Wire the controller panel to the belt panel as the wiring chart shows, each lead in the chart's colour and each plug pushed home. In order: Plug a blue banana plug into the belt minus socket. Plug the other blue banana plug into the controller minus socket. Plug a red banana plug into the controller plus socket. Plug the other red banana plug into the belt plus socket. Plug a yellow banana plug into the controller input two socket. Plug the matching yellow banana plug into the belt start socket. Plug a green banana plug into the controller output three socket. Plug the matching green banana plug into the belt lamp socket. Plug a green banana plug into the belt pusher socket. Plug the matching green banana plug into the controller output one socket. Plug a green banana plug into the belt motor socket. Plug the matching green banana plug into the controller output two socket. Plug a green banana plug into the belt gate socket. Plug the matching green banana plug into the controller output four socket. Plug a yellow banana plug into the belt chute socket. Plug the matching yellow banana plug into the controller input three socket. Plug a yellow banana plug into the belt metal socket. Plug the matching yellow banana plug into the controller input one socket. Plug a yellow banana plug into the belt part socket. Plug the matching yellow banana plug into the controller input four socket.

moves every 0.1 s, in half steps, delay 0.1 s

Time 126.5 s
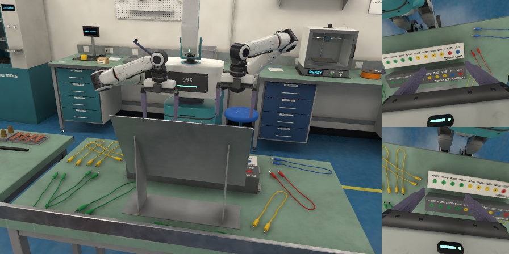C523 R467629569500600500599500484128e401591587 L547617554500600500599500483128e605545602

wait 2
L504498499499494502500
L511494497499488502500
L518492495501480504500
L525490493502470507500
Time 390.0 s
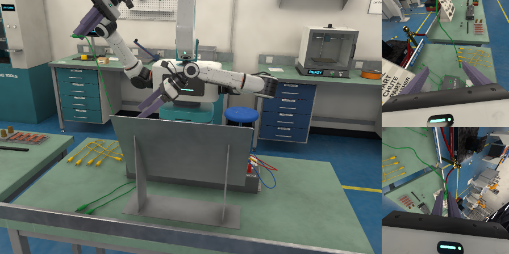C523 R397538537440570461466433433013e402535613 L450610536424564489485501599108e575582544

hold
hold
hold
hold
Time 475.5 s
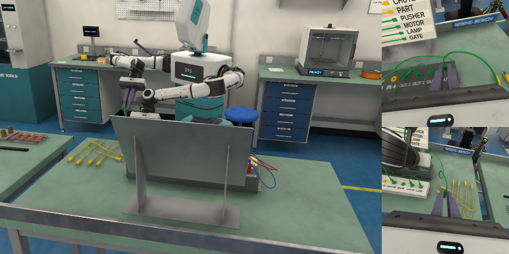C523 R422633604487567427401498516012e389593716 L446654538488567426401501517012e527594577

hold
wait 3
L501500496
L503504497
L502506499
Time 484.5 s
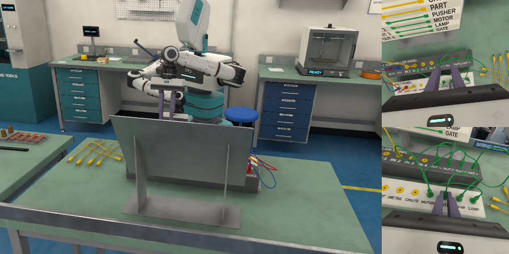C523 R478666569487566426401499516012e425609660 L477619536496597477402500517030e547578574

hold
hold
R496504499502502501500
R496510499
R496514499
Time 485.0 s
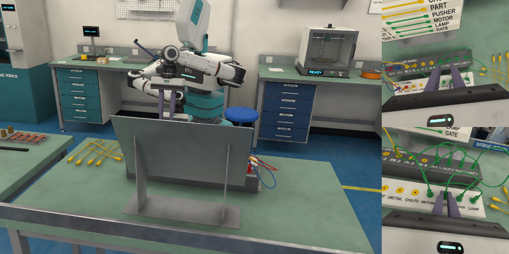C523 R478666569487566426401499516012e425609660 L477619537496597477402500517030e547578574

R496520499504500501500
R496524499
R496528499
R496534499
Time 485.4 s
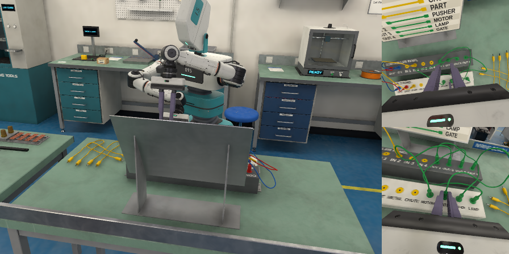C523 R478666569487565425401498516013e425609660 L477618537496597476402500517030e547578574

R496538499
R496540501
R496540501
R496544501
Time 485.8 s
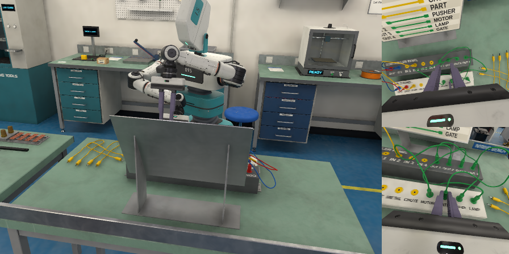C523 R478667568487564424401498516013e425610660 L477618537496597476402500517030e547578574

R499504496500500500500
hold
hold
hold
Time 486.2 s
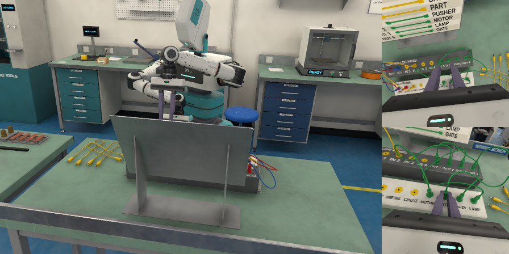C523 R478667568487564424401499516013e425611660 L477619537496597477402500517030e547578574

hold
hold
R500500500
hold
hold
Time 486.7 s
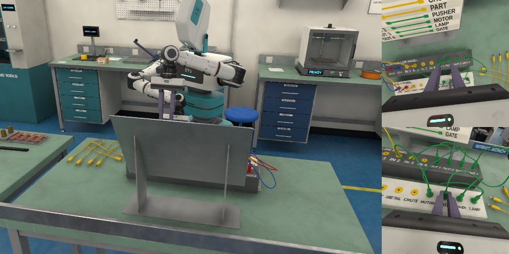C523 R478667568487564424401499516013e425611660 L477619536496597477402500517030e547578574

hold
R501500498500500500515
hold
hold
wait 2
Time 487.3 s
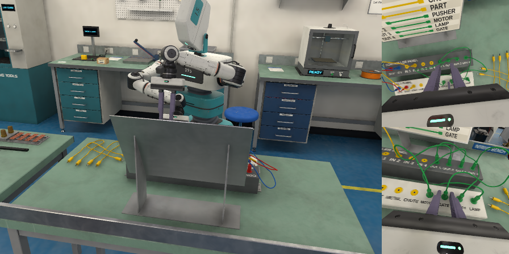C523 R478667568487564424401499516028e425611660 L477619536496597477402500517030e547578574

R501498504504500499500
R500492513511500499500
R503482526520500497500
R507472540529500494500
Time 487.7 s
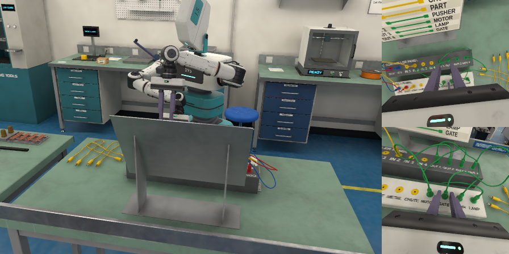C523 R478666569487566426401498516028e425609660 L477619536496597477402500517030e547578574

R510464553538500492500
R511462564544500492500
R511458568548498493500
R509452567547494495506
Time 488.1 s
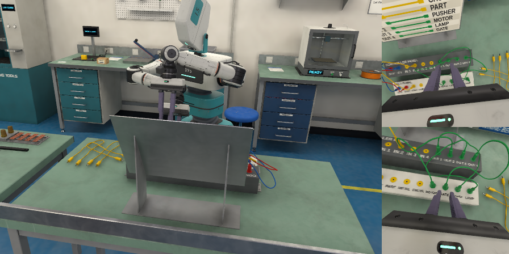C523 R480659580491584446401499516028e424601659 L477619536496597477402500517030e547578574

R498442558537482502500
R481432544522466511500
R461434534509454517496
R446446528501448523500
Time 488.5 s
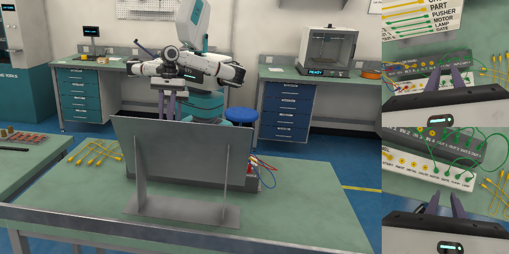C523 R478644593494595469400493496034e422590661 L477619536496597477402500517030e547578574

R434470526497446524500 L493500510499504502500
R425496530497444526507 L482498526498512506500
R418514532498444527500 L466496551497522510500
R415524533498444529500 L450492577494534515500
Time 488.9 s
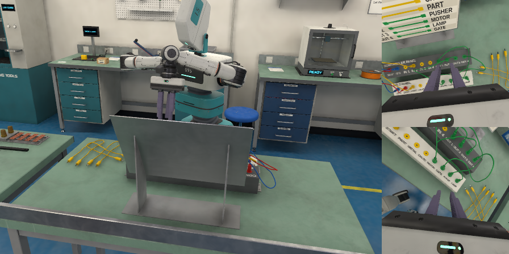C523 R465639599491593464411476461030e413587669 L475619539493597476402498522030e548578574

R415528533497444530500 L439492593491542518500
R415528533499444531500 L433490601490544520500
R415528533501444532500 L432490603489546522500
R415528533501444534500 L432488605487546521500
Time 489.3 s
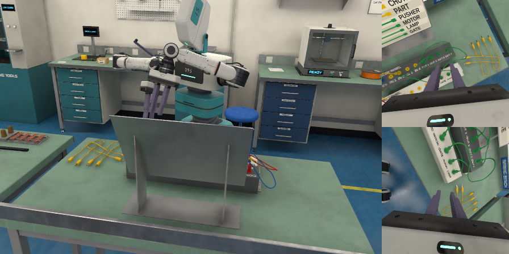C523 R447645606487590457442458430031e400590685 L462617558474593474414489549030e550580573

R415528533501446534500 L432488605484544520500
R413528533502446536500 L432488605481542522500
R413528533502446536500 L432488605479542521500e474498505
R416528532502448536500 L434488604477540520500e466492509
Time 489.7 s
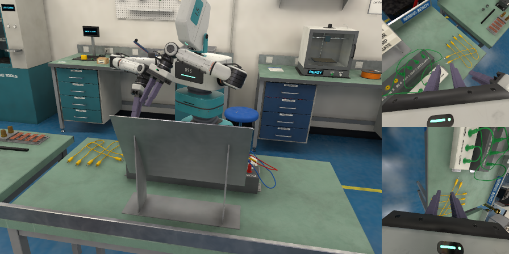C523 R428651613484586451488449415031e391593705 L447614581451584475437486576030e547581574

R415526533503448538500 L436486604475538522500
R415526533503448540500 L437486600475536522500
R415526533503450540500 L449490581480530517500
R415528533505450541500 L465492556486522513500
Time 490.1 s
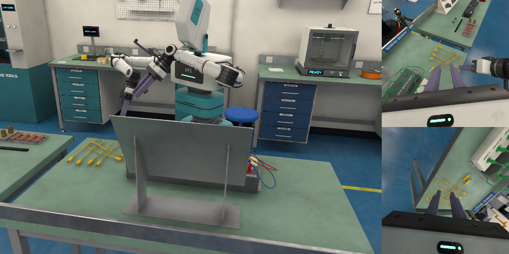C523 R409657620481581445536454419031e389596724 L433611603432570477463495593030e538579576

R415528533505452541500e509504569 L481496530491512508500
R415528533504452543500 L492500512
R415526533504454543500
R420526533506456543500
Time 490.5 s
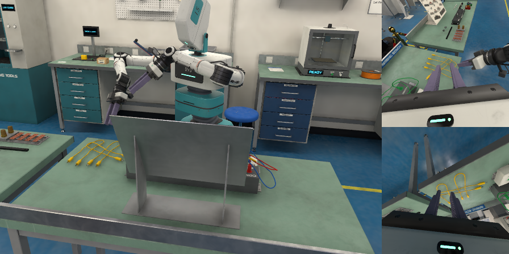C523 R390663627478576439574473439031e390598741 L427610611426564479473500596030e534579577

R434520526506464537500 L501498498
R453514518503474526500
R474508509502486513500
R491502504
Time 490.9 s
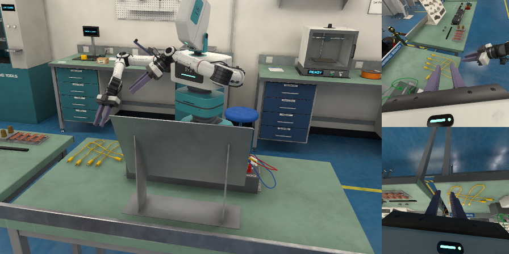C523 R376667633476572435592497462031e393599749 L427610611426564479473500596030e534579577

R498500501499500502500
hold
hold
hold
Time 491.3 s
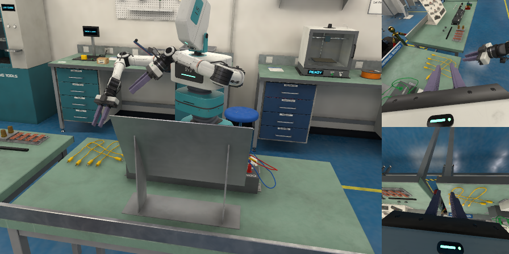C523 R375668634475571435593499464031e393599750 L427610611426564479473500596030e534579577

B504500502
B515500509
B529500518
B542501525
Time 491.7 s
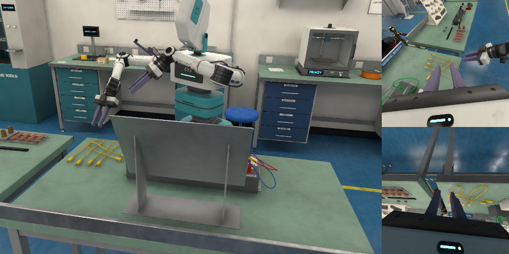C523 R374667631476571434594499465031e391599747 L427610609426564478472500596030e533579575

R500504494 L500504494 B552502530
L501502496 B558502534
B560502536
B557502534
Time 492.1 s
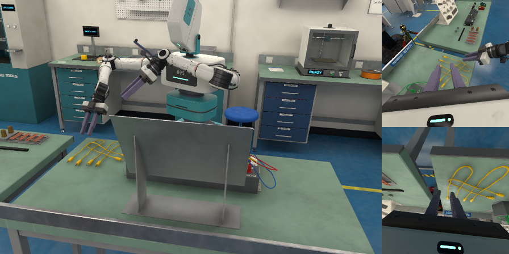C523 R368668600482571432596499473031e374599718 L422610583428564472464500593030e531579560

R500498500 B551501530
B541501525
B529501518
R501498504 L501498504 B514500509
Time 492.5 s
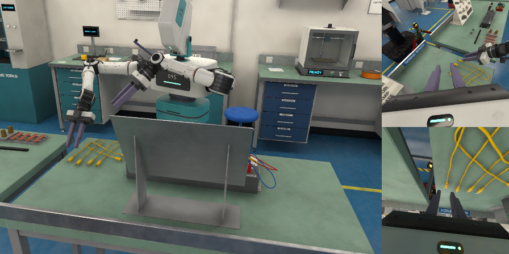C523 R363668567488572431598499482031e359599685 L419610556431564466455500589030e530579543

hold
hold
R499498502
hold
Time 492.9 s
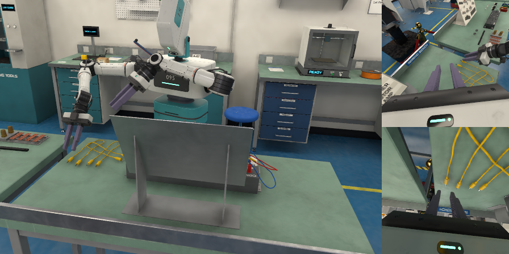C523 R363668563489571431599499484031e357599681 L419610553432564465454500589030e530579541

hold
hold
hold
R501504502
R501506504502498501500
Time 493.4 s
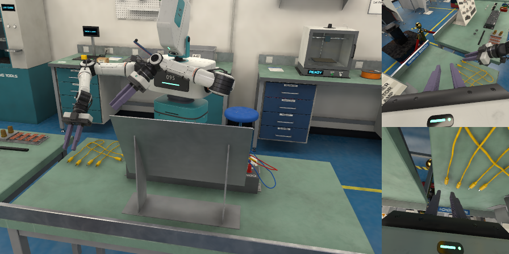C523 R363668563489571431599499484031e357599681 L419610552432564465454500589030e530579541

R500508506
R501506504502498501500 L501500498
R501506504
hold
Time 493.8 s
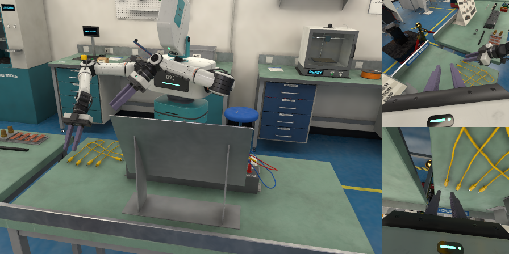C523 R363669564490572432599500485031e357599681 L419610552432564465454500589030e530579541

hold
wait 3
L502500501
hold
hold
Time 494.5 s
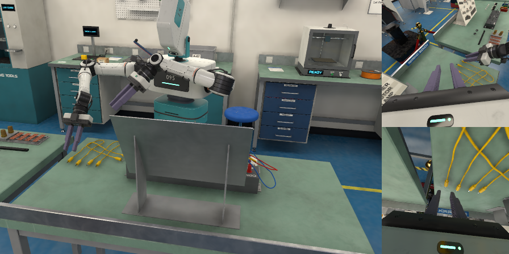C523 R363669564490572432599500485031e357599681 L420610552432564465454500589030e531579541

hold
R500516500
R500532500502500499500
R499542502
R502544501
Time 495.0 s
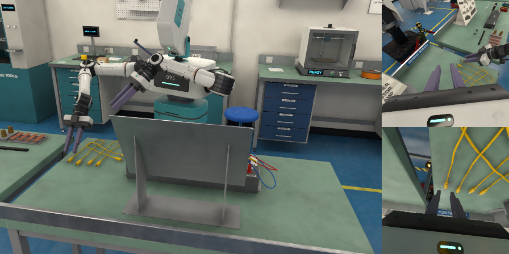C523 R363673564490573432599499485031e356600680 L420610552432564465454500589030e531579541

R500534500
R500518500
R500508500
R500502500502500501470
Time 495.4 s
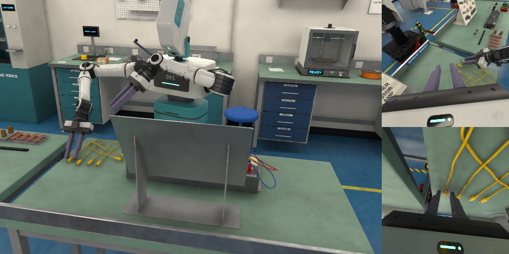C523 R363680564491573432599499485031e356603678 L420610552432564465454500589030e531579541

hold
R500500500500500500500
hold
hold
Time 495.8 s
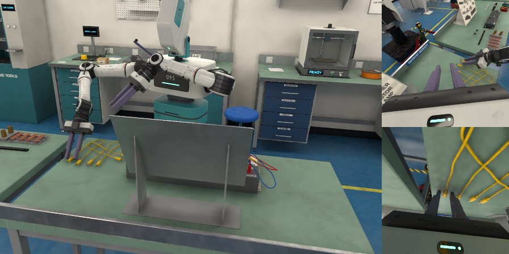C523 R363680564490573433599499485013e356603678 L420610552432564465454500589030e531579541

hold
R500498500
R500486500
R500470500
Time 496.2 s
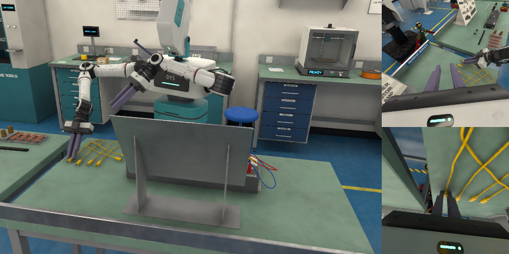C523 R363680564490573433599499485012e356603678 L420610552432564465454500589030e531579541

R502444492498500501500
R507422483495500503500
R515406471491502504500
R520398460487502502500
